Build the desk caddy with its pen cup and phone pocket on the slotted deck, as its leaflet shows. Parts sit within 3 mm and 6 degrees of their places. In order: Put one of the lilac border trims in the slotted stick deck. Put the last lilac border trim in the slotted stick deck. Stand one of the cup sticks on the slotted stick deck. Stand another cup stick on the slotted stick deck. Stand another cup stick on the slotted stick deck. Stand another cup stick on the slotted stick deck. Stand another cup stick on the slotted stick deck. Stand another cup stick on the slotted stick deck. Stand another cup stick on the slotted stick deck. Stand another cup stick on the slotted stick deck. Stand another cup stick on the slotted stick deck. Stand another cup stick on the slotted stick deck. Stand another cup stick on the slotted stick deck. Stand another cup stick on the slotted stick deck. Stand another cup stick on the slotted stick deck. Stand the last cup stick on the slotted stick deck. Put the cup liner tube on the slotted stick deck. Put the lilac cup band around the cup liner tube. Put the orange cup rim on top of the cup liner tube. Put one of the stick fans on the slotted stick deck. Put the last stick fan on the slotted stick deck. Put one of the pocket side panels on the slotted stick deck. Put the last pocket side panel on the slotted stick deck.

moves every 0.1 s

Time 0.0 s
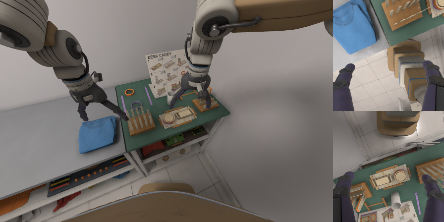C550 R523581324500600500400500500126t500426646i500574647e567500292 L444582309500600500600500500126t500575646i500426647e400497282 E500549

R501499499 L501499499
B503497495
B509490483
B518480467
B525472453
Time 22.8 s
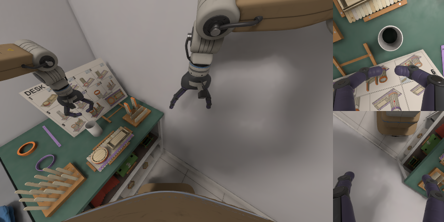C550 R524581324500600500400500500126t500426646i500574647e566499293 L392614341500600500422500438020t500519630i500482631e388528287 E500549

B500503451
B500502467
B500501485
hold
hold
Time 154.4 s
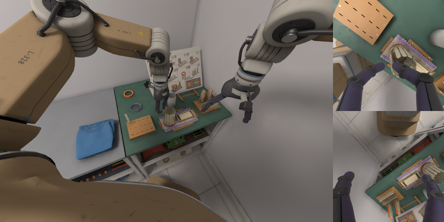C551 R553580311500600500405500532126t500426646i500574647e584499267 L492607341500600500541500591013t500515646i500485646e445517321 E519550

L450498499500475501500
L449499498500475501500e455500500
L450499498500475500500e456500497
L451499498499475500500
L451498498499476500500
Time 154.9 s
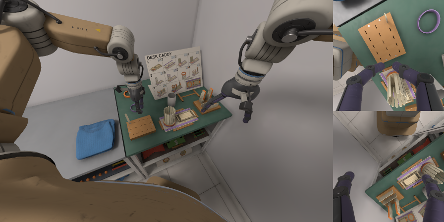C551 R553580311500600500405500532126t500426646i500574647e584499267 L465607341501600500496500600013t500515646i500485646e419517321 E519550

L451500498500477501500
L457505498500479501500
L465512498500482501500
L479519498500489501500
L494522499
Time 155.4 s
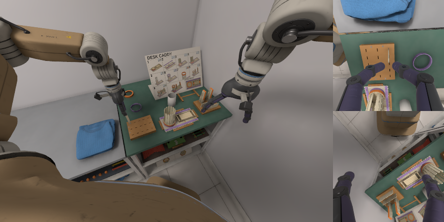C551 R553580311500600500405500532126t500426646i500574647e585499267 L445613341500600500462500593013t500515646i500485646e403522316 E519550

L500517499
L501510499
L501504498
hold
hold
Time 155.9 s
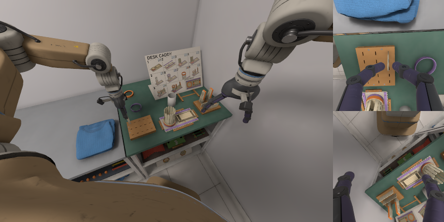C551 R553580311500600500405500532126t500426646i500574647e584499267 L445619341500600500462500592013t500515646i500485646e403526317 E519550

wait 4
L501498498
hold
L501498499
hold
hold
Lt500496500i500504500
hold
Lt500496500i500504500
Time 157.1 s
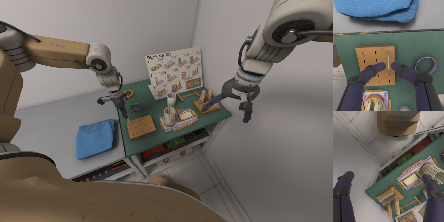C551 R553580311500600500405500532126t500426646i500574647e584499267 L445618341500600500462500592008t500513646i500488646e403525317 E519550

Lt500496500i500505500
Lt500496500i500505500
Lt500496500
Lt500496500i500505500
Lt500499499i500503498
Lt500495497i500510495
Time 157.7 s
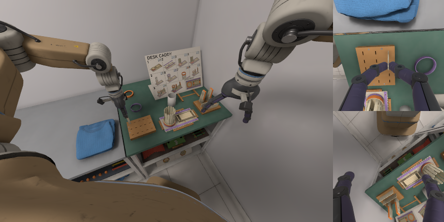C551 R553580311500600500405500532126t500426646i500574647e584499267 L445618341500600500462500592000t500508646i500493647e403525317 E519550

Lt500491495i500515492
L501496498t500490495
L501490498i500514493
L502484499
L504479500t500491496
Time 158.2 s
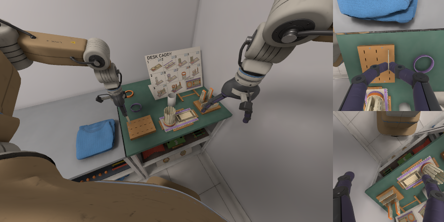C551 R553580311500600500405500532126t500426646i500574647e584499267 L446614341500600500462500592000t500507645i500494646e403524317 E519550

L507482501e509488501
L509490502
L508496502
hold
hold
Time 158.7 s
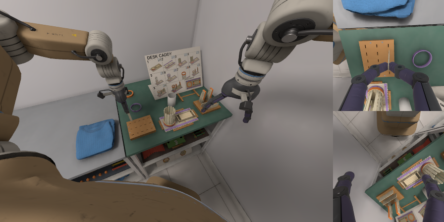C551 R553580311500600500405500532126t500426646i500574647e584499267 L449611343500600500462500592000t500507645i500494646e406520317 E519550

hold
hold
L505498499500504500500
L512498499500511500500
L522498499500521500500
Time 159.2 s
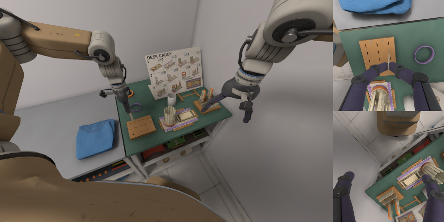C551 R553580311500600500405500532126t500426646i500574647e584499267 L452610343500600500473500596000t500507645i500494646e408520318 E519550

L530499499500529500500
L535499500500533500500
L538498500500536500500
L538498499500536500500
L538498499500537500500
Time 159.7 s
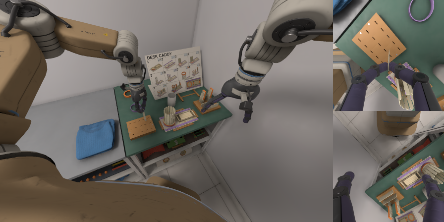C551 R553580311500600500405500532126t500426646i500574647e584499267 L471611343499600499536501593000t500507645i500494646e425518322 E519550

L537498500500537500500e541495501
L538498500500537500500e542496499
L538498500500536500500e541498497
L537499500500535500500e541500495
L534501500500529500500e538501493
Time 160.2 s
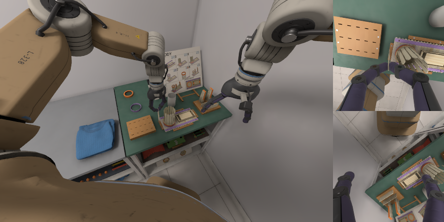C551 R553580311500600500405500532126t500426646i500574647e584499267 L491611344498600499586502551000t500507645i500494646e446516321 E519550

L530502499500521499500
L518502499500510499500
L507503499
hold
L499500499501500500500
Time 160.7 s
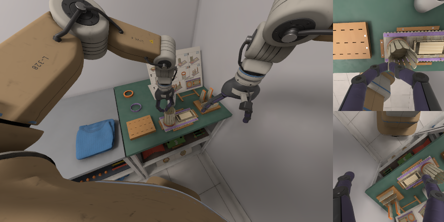C551 R553580311500600500405500532126t500426646i500574647e584499267 L498612344498600499592502538000t500507645i500494646e455518319 E519550

hold
hold
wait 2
L499499498
L498499498
hold
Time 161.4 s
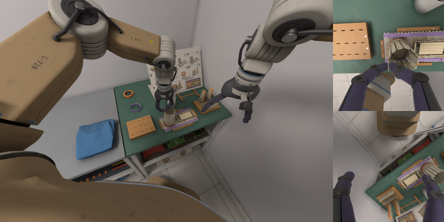C551 R553580311500600500405500532126t500426646i500574647e584499267 L497613344498600499592502538000t500507645i500494646e455518319 E519550

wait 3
L500500498
L500502498
L500504499
L499506499
L499507498
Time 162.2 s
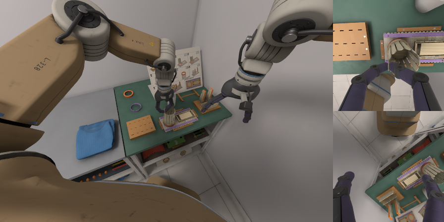C551 R553580311500600500405500532126t500426646i500574647e584499267 L497615344498600499592502538000t500507645i500494646e455519320 E519550

L499509498
L500510499
L500506499
hold
hold
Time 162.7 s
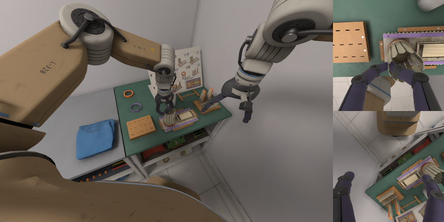C551 R553580311500600500405500532126t500426646i500574647e584499267 L497619344498600499592502538000t500507645i500494646e456522320 E519550

Lt500495498i500507497
L500498499t500499500i500501500
L500497499t500502500i500498500
L500496498t500504500i500496500
L499492498t500511500i500489500
L500487500500501500500t500524500i500476500
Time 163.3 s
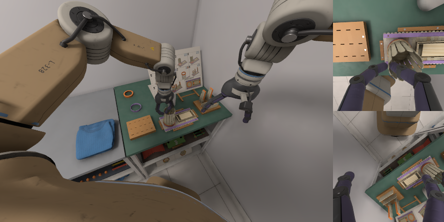C551 R553580311500600500405500532126t500426646i500574647e584499267 L497617344498600499592502538006t500512645i500489646e455521320 E519550

L502480509503505499500t500532500i500467500
L505475519506511498500t500524500i500474500
L508476530509517497500t500513500e503494497
L510481539512521496500e504503500
L510489542513522497500e505509501
